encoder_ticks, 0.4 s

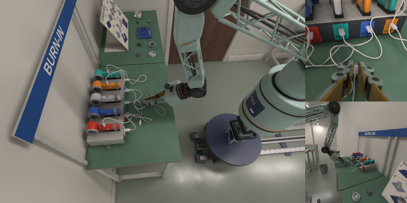R joints 4 61 139 10 -70 -170, 755 -105 28, 75 -22 -63, -33 -94 -7, 12. Torso joints 193. Base. Camera 762 433 892, -4 -52 -85, -100 8 -1
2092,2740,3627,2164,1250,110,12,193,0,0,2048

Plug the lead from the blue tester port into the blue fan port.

2094,2727,3633,2160,1255,134,0,193,0,0,2048
